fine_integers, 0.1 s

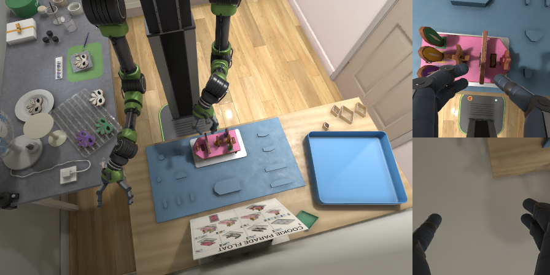R 676 -395 142, 91 -12 -40, 13 99 2, 113, tips 0 -66 145, 12 64 146, -12 64 147. L 459 55 182, 39 2 -92, -1 -100 -2, 35, tips 0 26 145, 12 -26 147, -12 -26 147. Base. Camera 904 -37 1172, -38 8 -92, 23 97 -1
67605,-39529,14214,1424,19803,-708,11261,0,-6567,14539,1152,6414,14627,-1152,6393,14665,45903,5494,18248,-30585,181,-6269,3497,0,2646,14510,1152,-2570,14677,-1151,-2551,14664,0,0,0

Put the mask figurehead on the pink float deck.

67647,-39524,14199,1423,19807,-709,11246,0,-6598,14542,1151,6343,14702,-1151,6467,14656,46717,6169,22885,-30805,652,-6384,3590,0,2657,14506,1152,-2592,14672,-1151,-2533,14657,0,4,4
